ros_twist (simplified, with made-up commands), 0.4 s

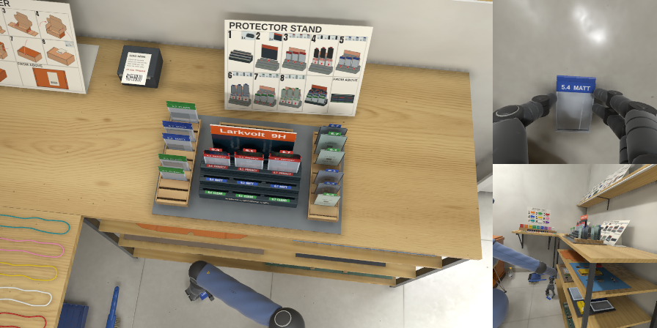R 750 151 23, -1 2 -100, -55 83 2, 63, tips 0 -43 177, 15 42 178, -15 42 178. Base. Camera 518 -47 2200, 36 0 -93, 1 -100 0

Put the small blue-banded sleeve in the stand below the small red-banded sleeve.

twist: {linear: {x: 0.000, y: -0.001, z: 0.009}, angular: {x: 0.00, y: 0.00, z: 0.00}}
gripper: {position: 0.061}
thumb: {thumb_x: 0.000, thumb_y: 0.000, thumb_z: 0.000}
index: {index_x: 0.000, index_y: 0.000, index_z: 0.000}
middle: {middle_x: 0.000, middle_y: 0.000, middle_z: 0.000}
cmd_vel: {linear: {x: 0.000, y: 0.000}, angular: {z: 0.000}}
